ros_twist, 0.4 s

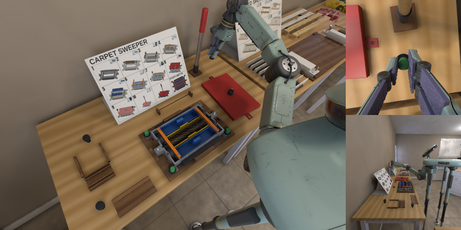R 842 -82 103, -4 26 -97, 98 19 1, 16. Base. Camera 108 360 694, 55 -17 -82, -26 -96 2

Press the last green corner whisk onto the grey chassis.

twist: {linear: {x: -0.214, y: 0.126, z: 0.002}, angular: {x: -0.01, y: -0.02, z: 0.57}}
gripper: {position: 0.000}
cmd_vel: {linear: {x: 0.000, y: 0.000}, angular: {z: 0.000}}
